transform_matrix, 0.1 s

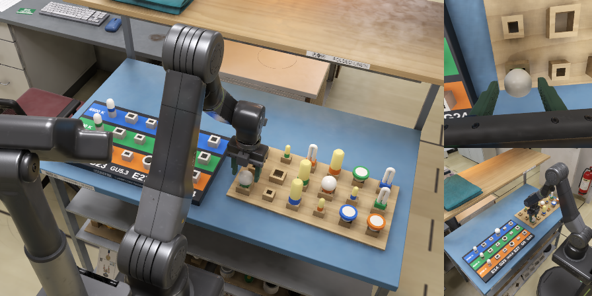R 501 -66 934, -1 0 -100, -5 -100 0, 59. Base. Camera -411 -335 1997, 66 25 -71, 36 -93 1
matrix: 0.999 -0.050 -0.008 0.501 -0.050 -0.999 0.003 -0.066 -0.008 -0.002 -1.000 0.934; gripper: 0.059
base: 0.000 0.000 0.000

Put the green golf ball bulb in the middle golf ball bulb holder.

matrix: 0.999 -0.050 -0.006 0.500 -0.050 -0.999 0.003 -0.065 -0.006 -0.002 -1.000 0.919
